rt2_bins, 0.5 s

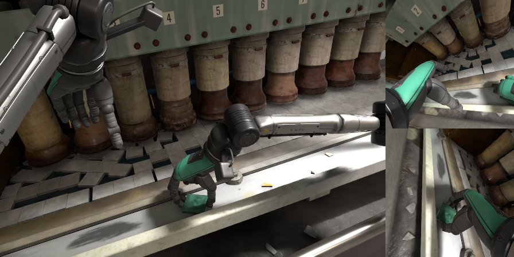R 520 -20 12, 1 -1 -100, 81 59 0, 48, tips 15 13 124, 24 77 126, 6 77 125, -10 40 62, -21 40 56. L 587 105 233, 0 0 -100, -100 0 0, 96, tips 15 12 123, 21 -106 124, 4 -106 125, -13 -107 122, -28 -104 102. Camera 189 205 429, 70 -52 -50, -64 -76 -10

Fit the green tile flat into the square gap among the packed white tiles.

0 137 121 156 130 127 117 165 128 128 128 128 128 128 128 128 128 128 128 126 127 129 125 128 128 128 128 128 128 0 128 128 128 128 128 128 128 128 128 128 128 128 128 128 128
